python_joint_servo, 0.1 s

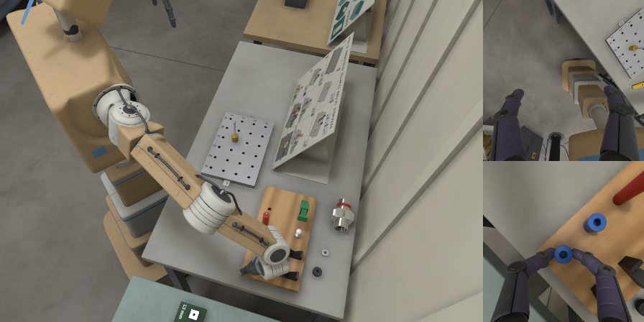R joints 73 81 -128 57 -41 44 81, 182 -626 46, 3 34 -94, 100 -8 0, 21, tips 0 -19 145, 0 18 146. L joints 135 28 -107 107 -84 39 -104, 347 217 397, 0 0 -100, 0 -100 0, 126, tips 0 75 146, 0 -74 147. Torso joints 666. Base. Camera -55 -905 1207, 30 46 -84, 84 -55 0
right.servo_j([1.271, 1.418, -2.239, 0.998, -0.723, 0.762, 1.422])
right.gripper.move(0.021)
right.move_thumb(0.000, -0.019, 0.145)
right.move_index(0.000, 0.018, 0.146)
left.servo_j([2.362, 0.481, -1.870, 1.873, -1.458, 0.685, -1.817])
left.gripper.move(0.126)
left.move_thumb(0.000, 0.075, 0.146)
left.move_index(0.000, -0.074, 0.147)
torso.move(0.666)
base.move(0.000, 0.000, 0.000)

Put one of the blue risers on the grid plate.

right.servo_j([1.349, 1.451, -2.234, 1.024, -0.824, 0.728, 1.366])
right.gripper.move(0.006)
right.move_thumb(0.000, -0.002, 0.138)
right.move_index(0.000, -0.006, 0.135)
left.servo_j([2.362, 0.482, -1.870, 1.874, -1.458, 0.685, -1.817])
